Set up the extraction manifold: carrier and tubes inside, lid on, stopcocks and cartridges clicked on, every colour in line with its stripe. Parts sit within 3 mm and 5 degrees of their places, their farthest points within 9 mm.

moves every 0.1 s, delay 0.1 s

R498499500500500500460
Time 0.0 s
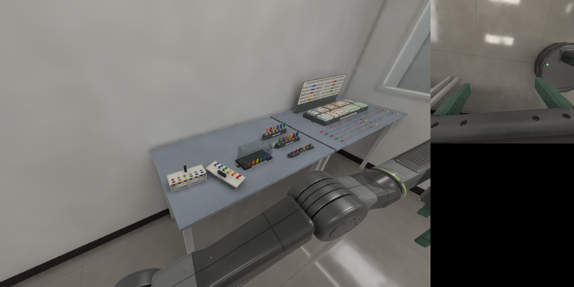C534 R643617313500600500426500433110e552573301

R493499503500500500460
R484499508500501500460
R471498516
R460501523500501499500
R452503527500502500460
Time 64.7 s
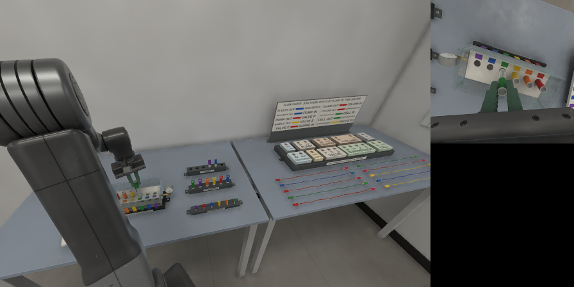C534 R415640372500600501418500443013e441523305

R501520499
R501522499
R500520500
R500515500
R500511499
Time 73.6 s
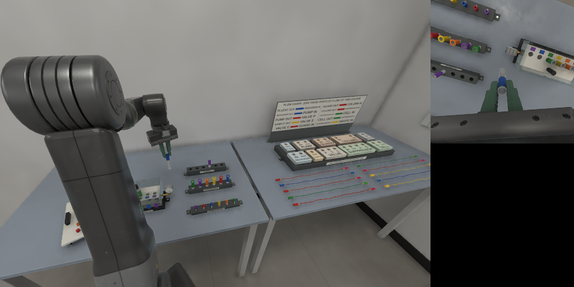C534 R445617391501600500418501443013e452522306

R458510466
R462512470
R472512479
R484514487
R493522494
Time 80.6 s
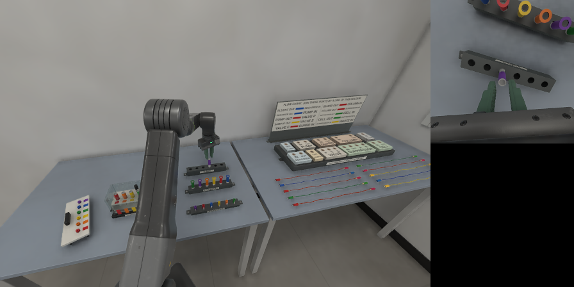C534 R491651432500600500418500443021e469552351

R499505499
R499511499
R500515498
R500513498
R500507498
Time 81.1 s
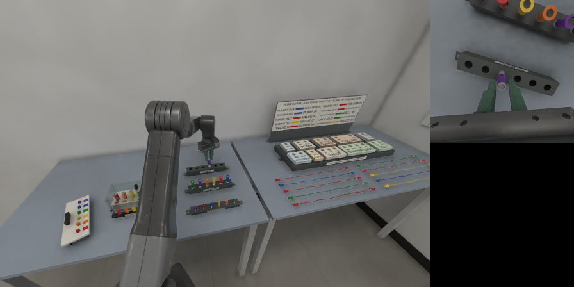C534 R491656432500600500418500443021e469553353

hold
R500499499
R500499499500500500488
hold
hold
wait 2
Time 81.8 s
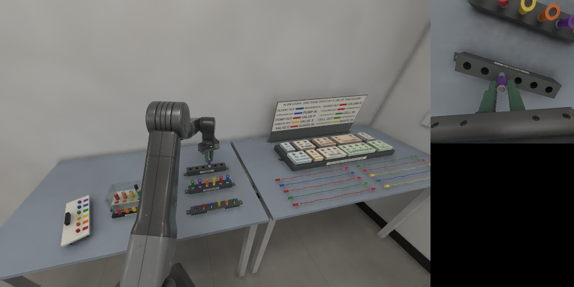C534 R491657432500600500418500443013e469554354

hold
R500499499500500500495
R500499499500500500504
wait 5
R500490499
R500478499
R500464498
R499456497
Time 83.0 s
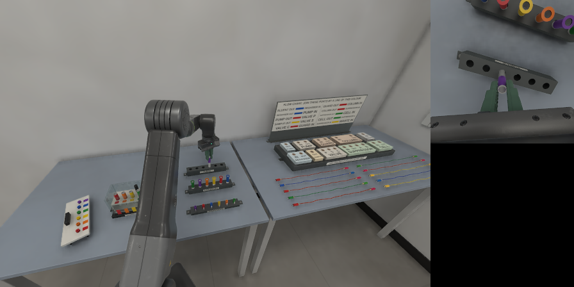C534 R491651432500600500418500443013e469552352

R492454491
R482459483
R473466474
R467473468
R463480465
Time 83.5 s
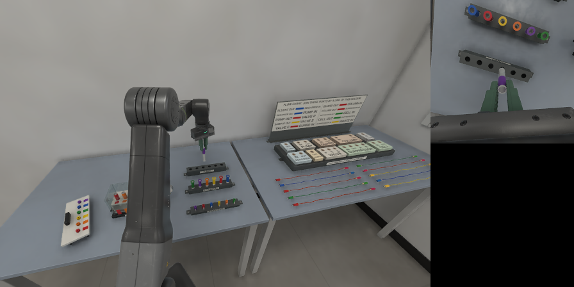C534 R483631424500600500418500443013e465541341

R461484464
R461488464
R461489463
R461491463
R461492463
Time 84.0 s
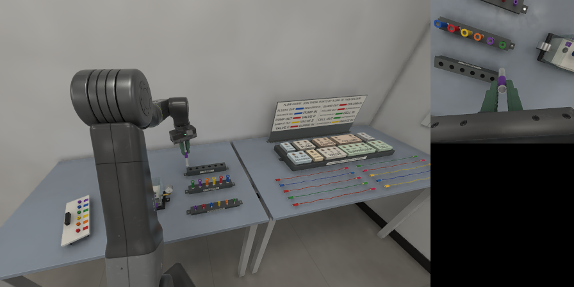C534 R463624406500600500418500443013e457529323

R460494463
R460495462
R460497462
R461498463
R464500467
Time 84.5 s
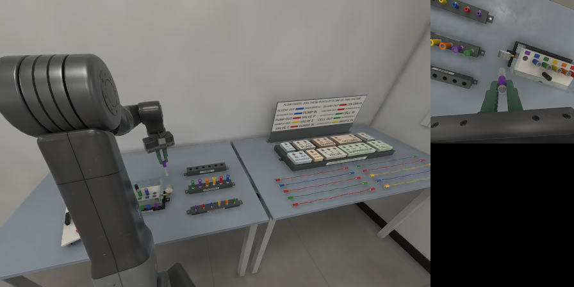C534 R442622386500600500418500443013e452522305

R470502471
R480505481
R489510490
R496521496
R499530498
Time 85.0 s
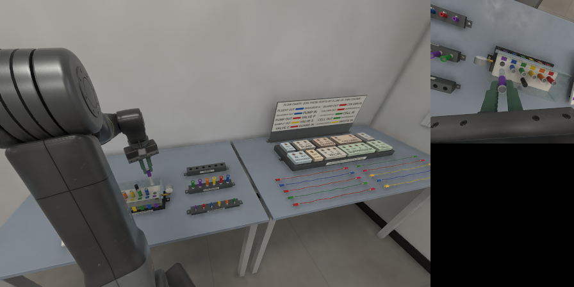C534 R430625376500600500418500443013e450520298

R500529500
R500522500
R500512499
hold
hold
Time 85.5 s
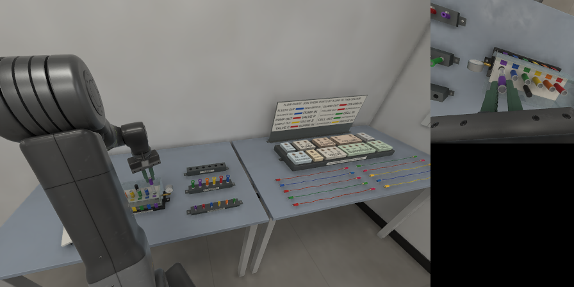C534 R430637376500600500418500443013e447522304

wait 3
R501499500
hold
hold
R500500499
hold
hold
R501502499
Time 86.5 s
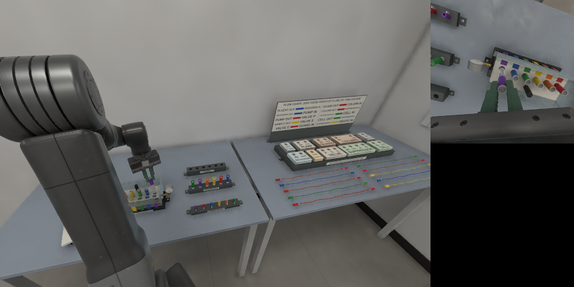C534 R430637376500600500418500443013e447522304

R501504499
R500506499
R500507499
R500511499
R500515500
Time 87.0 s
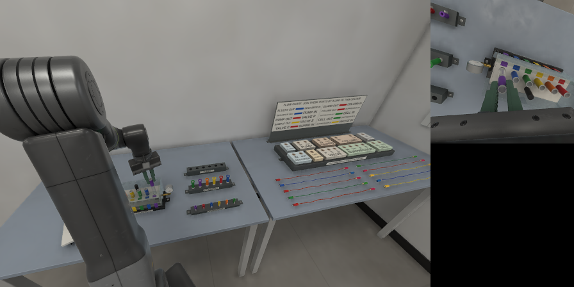C534 R430639376500600500418500443013e446522305

R500519500
R500522499
R500520499
R500516499
R500510499
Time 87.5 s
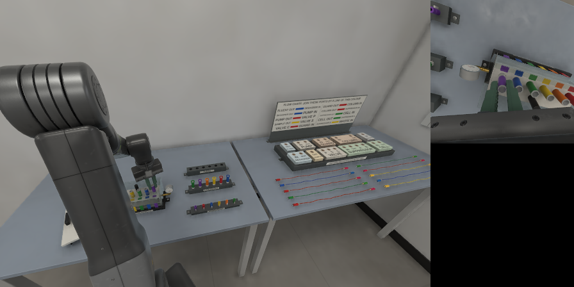C534 R430649376500600500418500443013e443525312

R501506499
R501503499
hold
hold
R500499499
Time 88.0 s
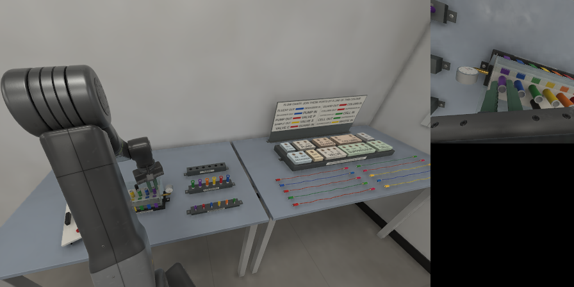C534 R430652376500600500418500443013e442526314

hold
hold
hold
R500500499500500500510
R500500499500500500508
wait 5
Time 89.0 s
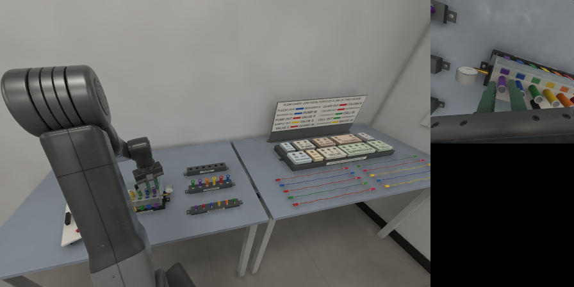C534 R430653376500600500418500443021e442526314

hold
hold
hold
hold
hold
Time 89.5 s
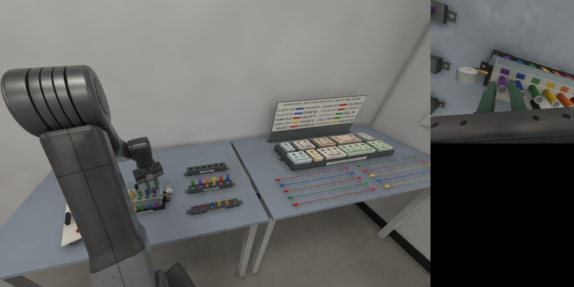C534 R430653376500600500418500443021e442526314

hold
R501490499
R500480499
R499477498
R496480497
R486486495
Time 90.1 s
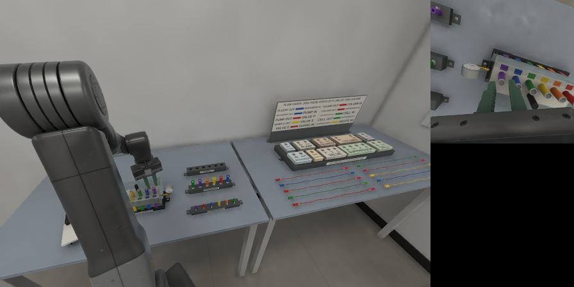C534 R430645376500600500418500443021e444524310

R474491491
R461494486
R452495483500501501513
R448496482
R447497482500501500500
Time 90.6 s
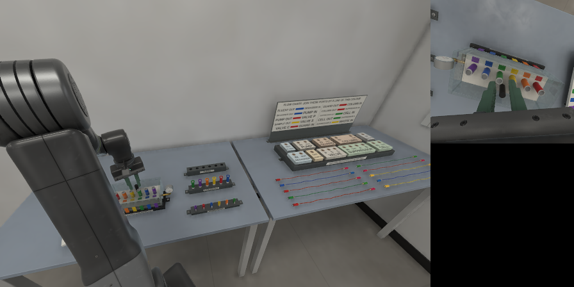C534 R412641370499600500417499444021e440523304

R447499482
R447500482
R448501482
R448502482500501501500
R448504482
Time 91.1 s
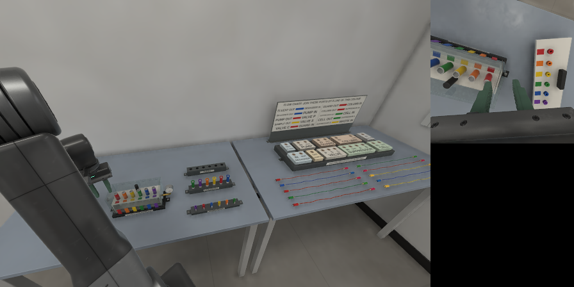C534 R383641360500600500417500444034e429526302

R448506482
R448509483
R450513483500501500500
R454519484
R461524486
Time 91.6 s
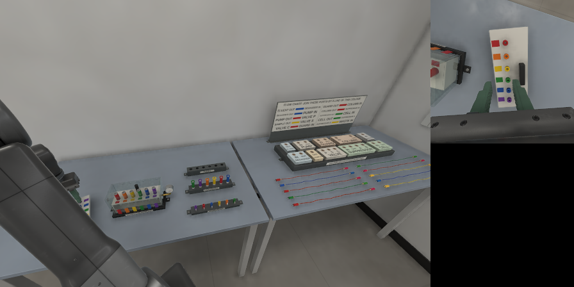C534 R356647351501600500416501446034e413532301

R475523491
R488519496
R497511499
hold
hold
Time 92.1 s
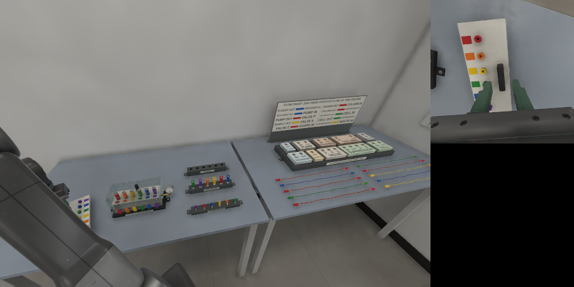C534 R346656348500600500416500446034e402540302

hold
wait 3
R502499500
hold
R501499500
hold
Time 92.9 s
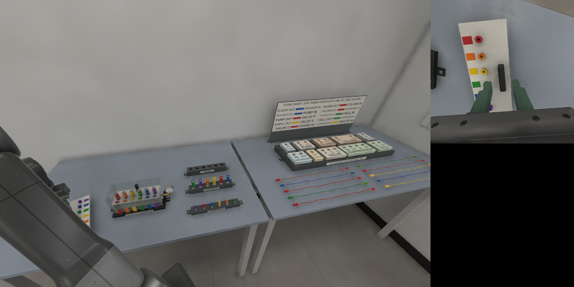C534 R347656348500600500416500446034e402539302

hold
R501506500
R501512500
R501517500
R501518500
R501517500
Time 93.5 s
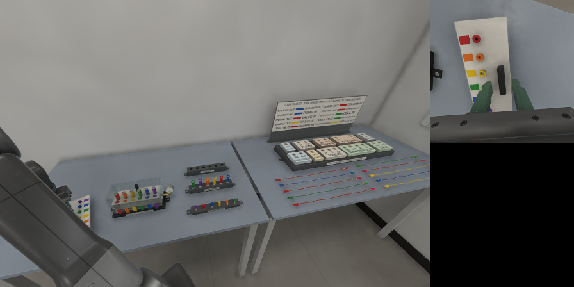C534 R346661348500600500416500446034e400542303

R501514500
R501508500
hold
hold
hold
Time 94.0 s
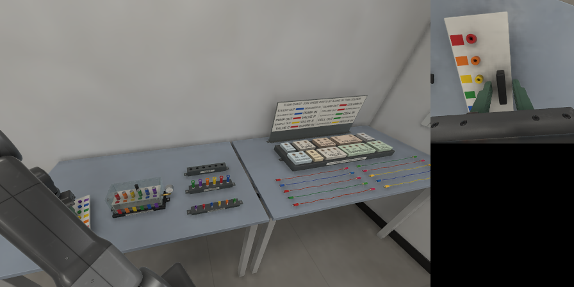C534 R346667348500600500416500446034e397544305

R501499500500500500466
hold
hold
R501499499
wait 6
R501490500
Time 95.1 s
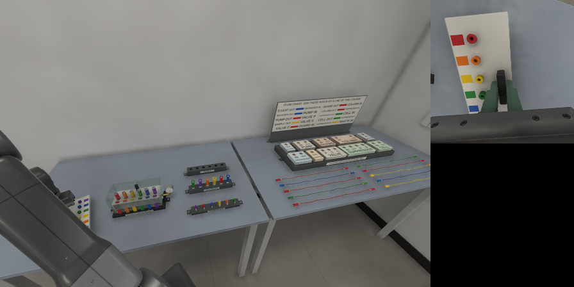C534 R346667348500600500416500446012e398544304

R501478500
R504464501500502501500
R508454503500506500500
R514449507500512500500
R521451510500517500500
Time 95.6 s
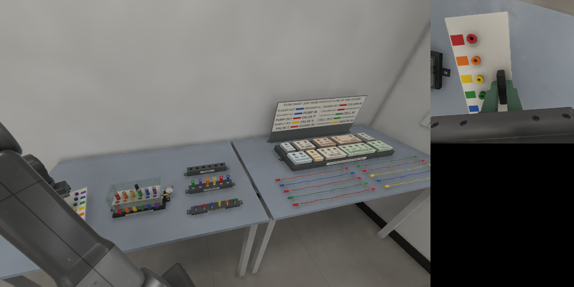C534 R348651349500600500413500451012e404538302

R529457514500523500500
R534462516500528500500
R537470518500531500500
R538477518500533499500
R538483518500533499500
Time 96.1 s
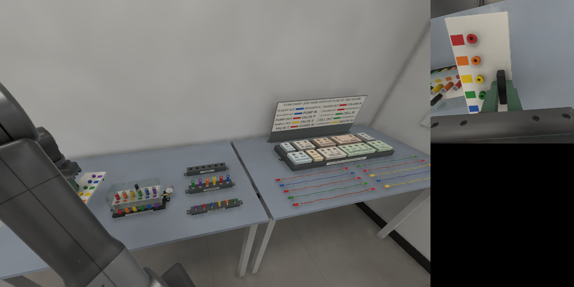C534 R364631357499600500400499497012e420528299

R538487518500532500500
R538491519500532500500
R538494519500533500500
R538497518500533499500
R538499517500532499500
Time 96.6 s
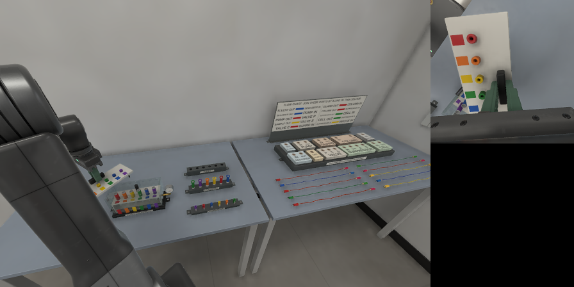C534 R384626368499600500416500555012e431525300

R538502518500532499500
R538505518501532500500
R537509518501532500500
R535512516500530500500
R526515512500522500500
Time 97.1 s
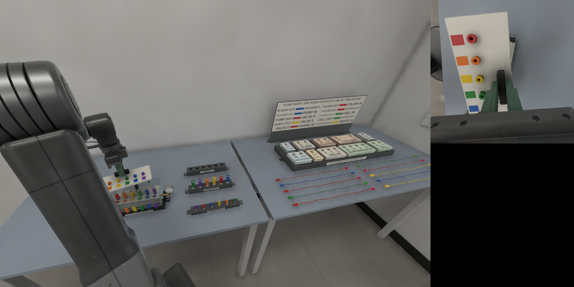C534 R404629378500600500462500592012e437524304

R516514507500514499500
R507508502500506499500
R502502500
hold
hold
hold
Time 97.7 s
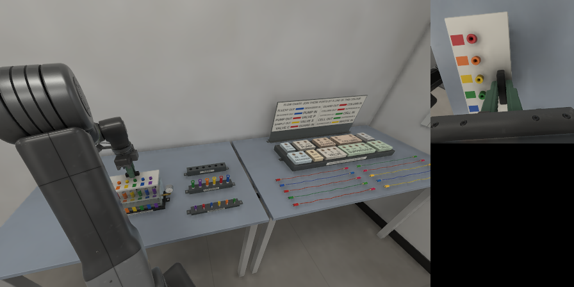C534 R410634381500600500478500598012e438525308

hold
R500499498
hold
R500499498
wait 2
R500501499
R500505499
R501508499
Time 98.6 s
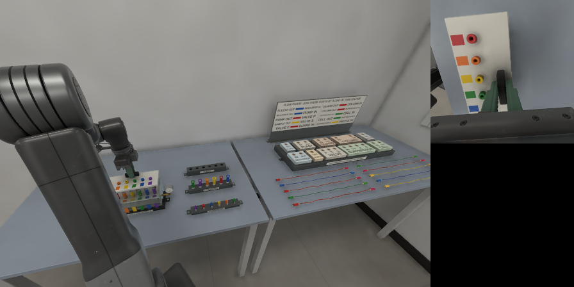C534 R409635380500600500478500598012e438525308

R501509499
R500509499
R500510499
R500508499
R501506499
